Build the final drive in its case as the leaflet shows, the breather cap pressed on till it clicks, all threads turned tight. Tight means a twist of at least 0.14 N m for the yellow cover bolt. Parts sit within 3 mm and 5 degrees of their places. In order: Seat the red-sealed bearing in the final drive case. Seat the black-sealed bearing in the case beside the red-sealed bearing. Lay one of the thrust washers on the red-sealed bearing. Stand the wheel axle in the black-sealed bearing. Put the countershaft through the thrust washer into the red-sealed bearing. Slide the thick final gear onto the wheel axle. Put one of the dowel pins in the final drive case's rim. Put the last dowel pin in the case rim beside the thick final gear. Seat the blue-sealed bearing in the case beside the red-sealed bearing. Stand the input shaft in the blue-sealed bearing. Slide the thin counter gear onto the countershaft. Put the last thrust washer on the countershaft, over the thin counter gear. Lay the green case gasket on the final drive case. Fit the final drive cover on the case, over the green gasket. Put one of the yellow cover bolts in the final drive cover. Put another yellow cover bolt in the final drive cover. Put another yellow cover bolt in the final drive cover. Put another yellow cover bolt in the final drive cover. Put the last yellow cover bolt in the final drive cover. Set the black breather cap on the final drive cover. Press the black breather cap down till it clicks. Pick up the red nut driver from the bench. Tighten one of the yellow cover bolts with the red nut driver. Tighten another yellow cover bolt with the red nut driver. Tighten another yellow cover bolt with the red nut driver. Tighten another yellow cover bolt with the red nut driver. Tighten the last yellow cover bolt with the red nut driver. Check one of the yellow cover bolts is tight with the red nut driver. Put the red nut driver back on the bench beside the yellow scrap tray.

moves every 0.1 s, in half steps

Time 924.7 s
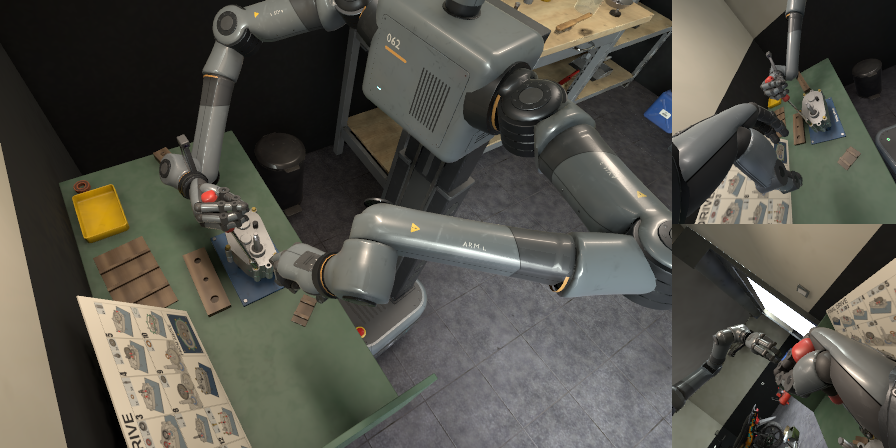C555 R471669371597484481479487403000t518545622i524555626m506544622r487551621e459636472 L505663328500600501579501438058t517490624i527416624m506416624r487460567e609597308

Rt500502499m500505501r500501500
Ri499492497
Rt499506498i499491497r500501500
Rt499509497i499489496m500502500
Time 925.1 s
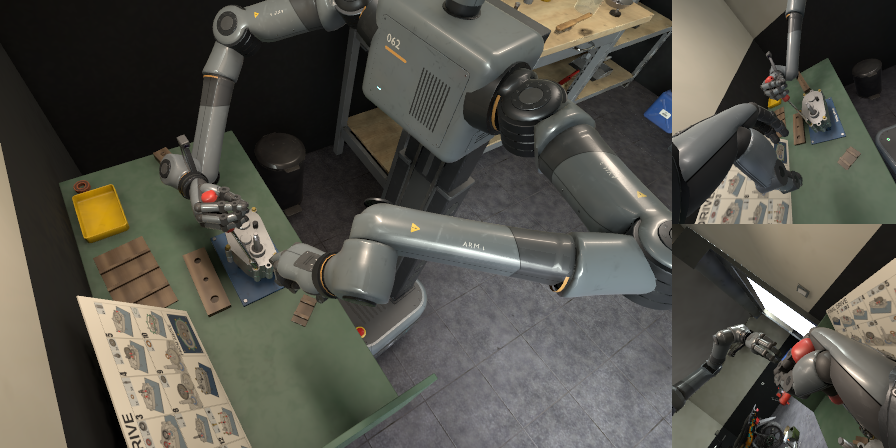C555 R471669371597484481479487403000t519544622i524554626m506546623r487551621e459636472 L505663328500600501579501438058t517490624i527416624m506416624r487460567e609597308

hold
Ri499489496
Rt500505498i499490496m500504501
Rt500504499
Ri499491497
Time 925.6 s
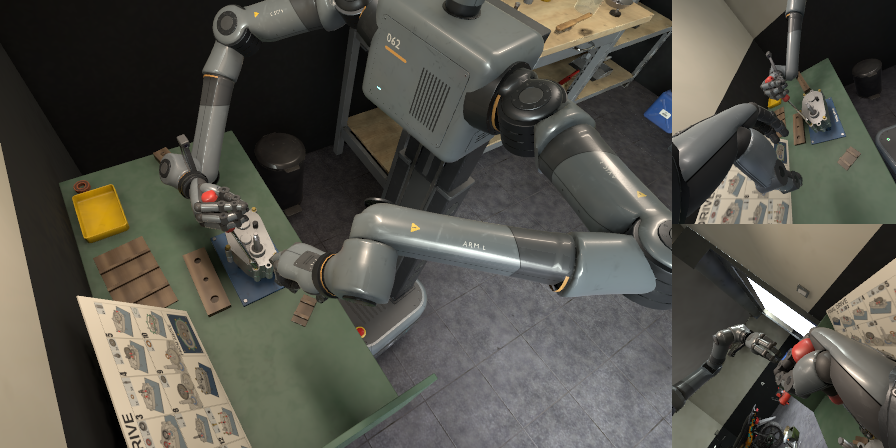C555 R471669372597484481479487403000t518546621i524555626m506544622r487551621e459636472 L505663328500600501579501438058t517490624i527416624m506416624r487460567e609597308

Rt500506498i499490496
Rt499505498i499491496
Rt499505498i499490496
Rt500506498i499490496
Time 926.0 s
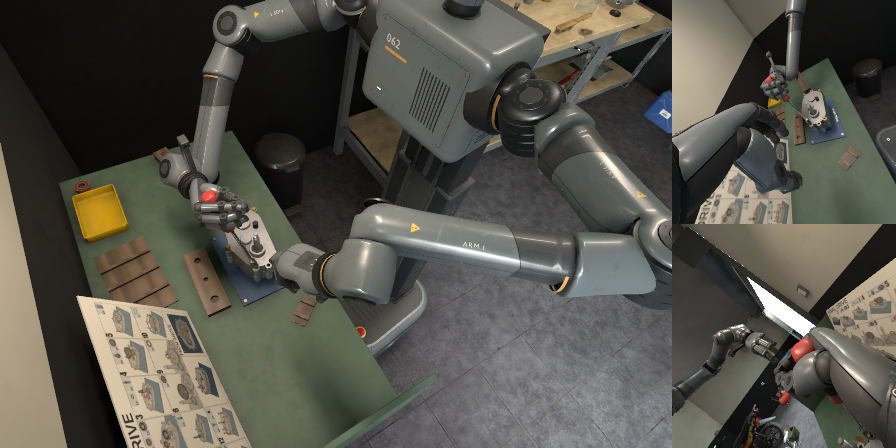C555 R471669371597484481479487403000t518546621i524555626m506544622r487551621e459636472 L505663328500600501579501438058t517490624i527416624m506416624r487460567e609597308

Rt500508498i499488496m500501501r500498500
Rt500507498i499489496m500504501r500500499
Rt499504498i499491496
Rt499500500i499493497m500507502r500501500
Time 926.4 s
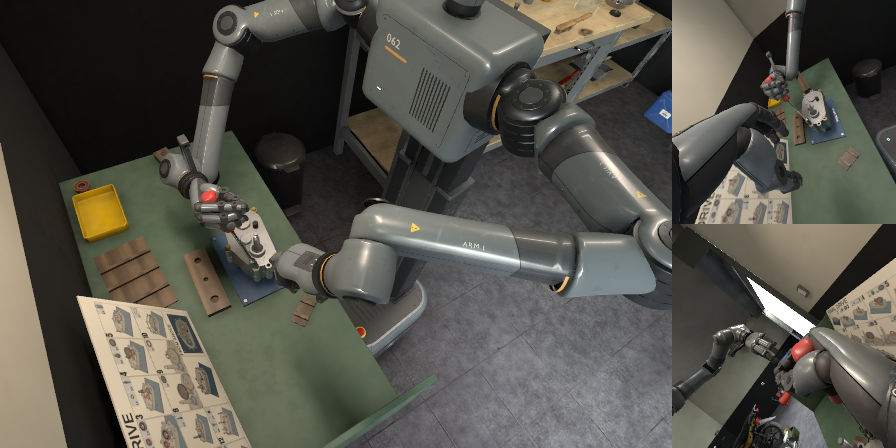C555 R471669371597484481479487403000t518546621i524555626m506543622r487551620e459636472 L505663328500600501579501438058t517490624i527416624m506416624r487460567e609597308

Rt499502500i499491497m500506502
Rt500507498i499489496m500504501
Rt499507498
Rt499505499i499491497m500503501
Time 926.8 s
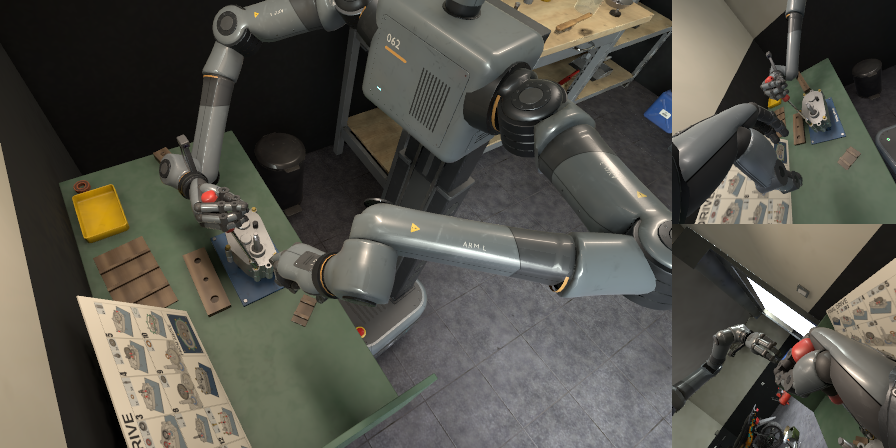C555 R471669371597484481479487403000t518546622i524555626m506544622r487551621e459636472 L505663328500600501579501438058t517490624i527416624m506416624r487460567e609597308

hold
Rt499502499i499492497m500505501
Rt500508496i499488495m500501500r500498500
Rt499501499i499492497m500505501r500500499
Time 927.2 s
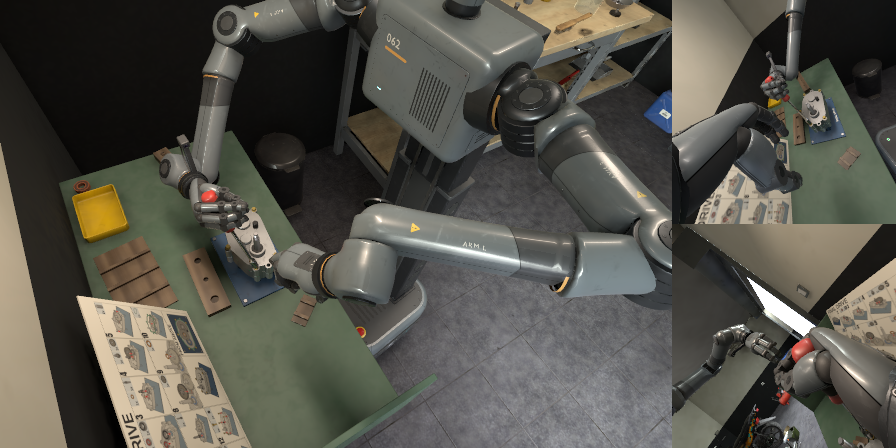C555 R471669371597484481479487403000t519546621i524554626m506544622r487551621e459636472 L505663328500600501579501438058t517490624i527416624m506416624r487460567e609597308

Rt499506498i499490496m500504501r500501500
Ri499490496m500505501r500501500
Rt500509497i499489495m500503500
Rt500507498i499489496m500503501
Ri499490496
